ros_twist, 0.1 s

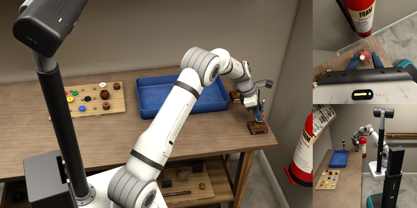R 689 275 92, 40 -27 -88, -57 -82 -1, 42. Base. Camera -71 -582 1138, 25 69 -68, 93 -36 -2

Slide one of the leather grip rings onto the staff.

twist: {linear: {x: -0.123, y: 0.086, z: 0.075}, angular: {x: 0.00, y: 0.01, z: 0.08}}
gripper: {position: 0.042}
cmd_vel: {linear: {x: 0.000, y: 0.000}, angular: {z: 0.00}}
